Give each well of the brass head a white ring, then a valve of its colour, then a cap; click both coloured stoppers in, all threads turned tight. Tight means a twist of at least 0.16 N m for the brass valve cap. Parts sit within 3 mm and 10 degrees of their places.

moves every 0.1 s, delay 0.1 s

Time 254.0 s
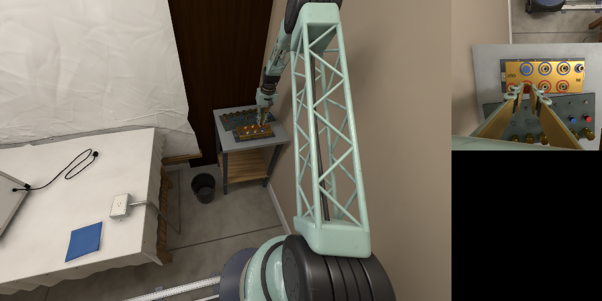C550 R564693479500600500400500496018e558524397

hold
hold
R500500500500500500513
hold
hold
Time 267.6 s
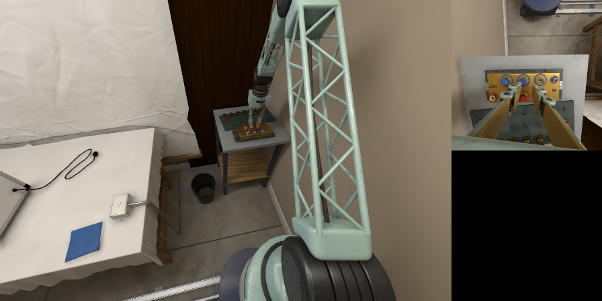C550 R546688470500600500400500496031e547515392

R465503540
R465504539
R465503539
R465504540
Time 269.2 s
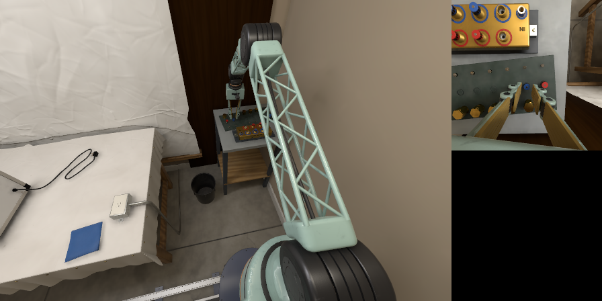C550 R516699505500600500400500496031e528550407

R500513500
R500513500
R500507500500500500483
R500503500
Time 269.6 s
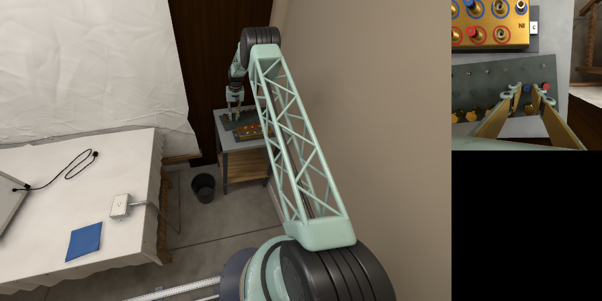C550 R516704505500600500400500496031e528553408

hold
hold
hold
hold
R500500500500500500494
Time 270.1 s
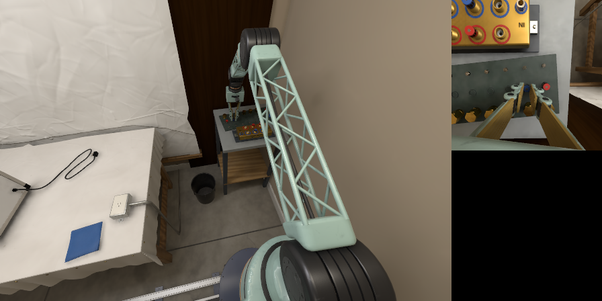C550 R516704505500600500400500496018e528553408

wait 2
R500492499
R501483497
R508476485
R515476472
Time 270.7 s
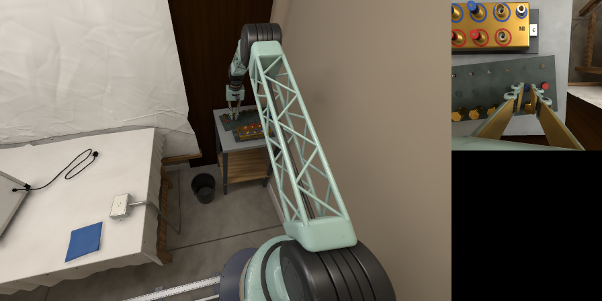C550 R517698502500600501400500496018e529546405

R521479461
R524483455
R525487453
R525487453
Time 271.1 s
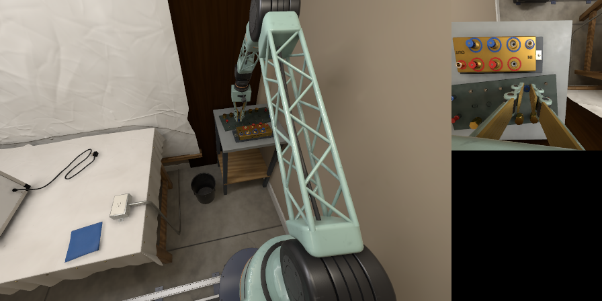C550 R527691484499600503400500496018e535524397

R525488454
R524490455
R521495461
R517502469
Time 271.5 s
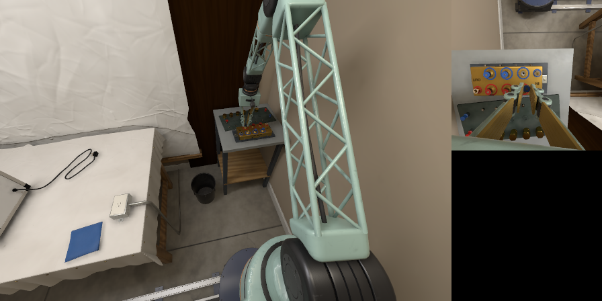C550 R537687465499600503400499496018e541510389

R510509482
R503511494
R500508500
hold
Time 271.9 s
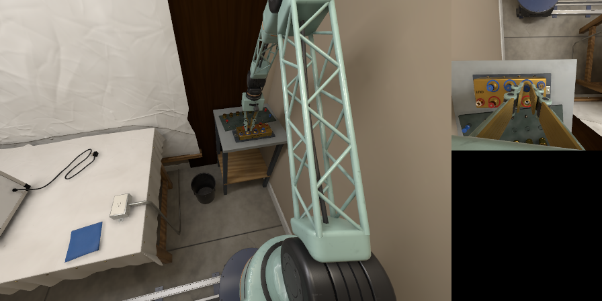C550 R539690460500600500400500496018e542511389

hold
R499504500
R499509500
R500509500
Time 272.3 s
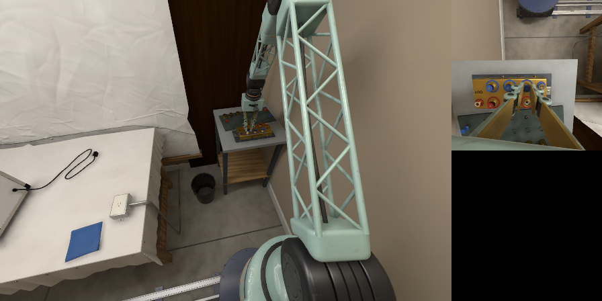C550 R539692460500600500400500496018e542512390

R500505500
R500501500
hold
hold
hold
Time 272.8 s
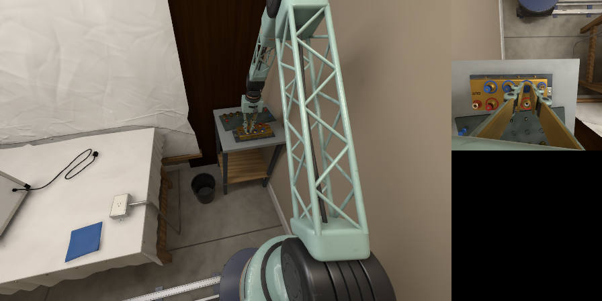C550 R539693460500600500400500496018e542513391

R500500500500500500513
hold
hold
hold
hold
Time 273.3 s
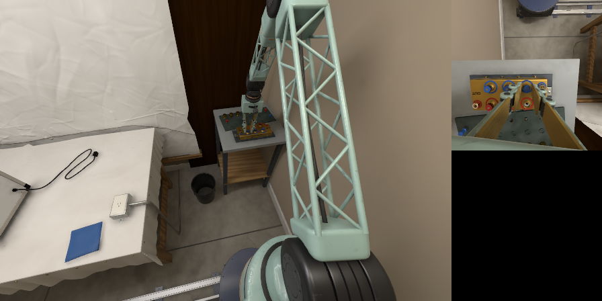C550 R539693460500600500400500496031e542513391

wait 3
R500494500
R499488501
R493487507
R485492516
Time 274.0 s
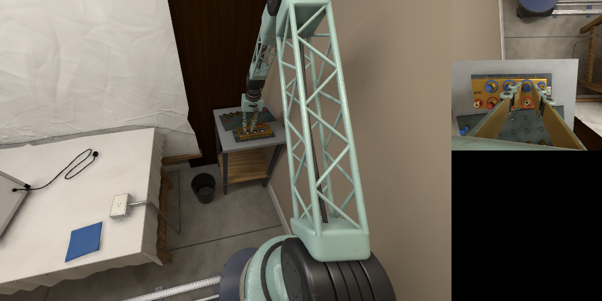C550 R539690461500600500400500496031e541511390

R476499527
R469502534
R466505538
R465506538
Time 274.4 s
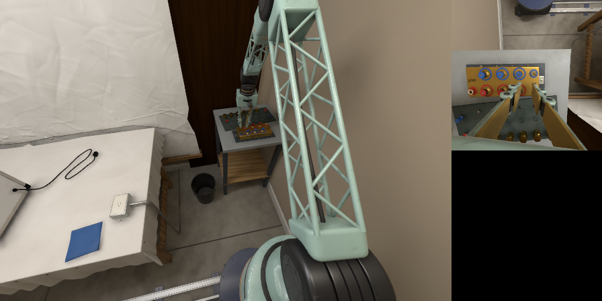C550 R527689473500600499400500496031e533520394

R466506538
R465507538
R466507537
R468509536
